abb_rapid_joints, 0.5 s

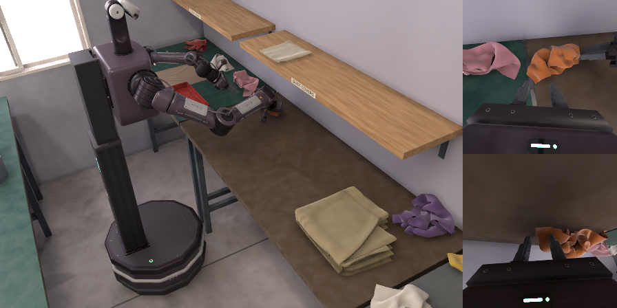R joints 55 25 -56 60 -44 -14 -124, 716 -79 33, 52 47 -71, -65 76 3, 36. L joints 46 47 -58 108 -41 -47 -87, 599 123 93, 71 -19 -68, -26 -97 0, 40. Torso joints 676. Base. Camera -272 -1699 1176, 33 73 -59, 89 -45 -7
T_ROB_R: MoveAbsJ [55.3,25.2,-55.8,60.4,-43.8,-13.8,-124.1], vmax, fine, tool0;
T_ROB_R: g_MoveTo 36.5;
T_ROB_L: MoveAbsJ [46.2,47.3,-58.0,108.1,-40.6,-46.7,-86.7], vmax, fine, tool0;
T_ROB_L: g_MoveTo 40.1;
Set_torso [676.2];
Set_base [0.0,0.0,0.0];

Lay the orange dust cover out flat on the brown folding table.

T_ROB_R: MoveAbsJ [55.7,22.1,-57.3,54.3,-41.3,-11.8,-126.7], vmax, fine, tool0;
T_ROB_L: MoveAbsJ [46.3,47.2,-58.0,108.0,-40.5,-46.7,-86.7], vmax, fine, tool0;
Set_base [0.0,-0.1,0.0];
